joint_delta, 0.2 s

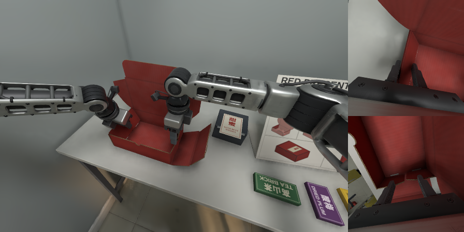R joints 80 12 -87 87 80 -90 2, 436 8 81, 0 0 -100, 96 -29 0, 60. L joints 94 52 -114 107 65 -54 49, 498 227 52, 39 -6 -92, -26 -96 -5, 30. Torso joints 369. Base. Head 3 43. Camera 121 4 467, 73 4 -69, 5 -100 0

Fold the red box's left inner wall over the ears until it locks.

R494497494493495505496500 L467537492520401570544482 B500500500
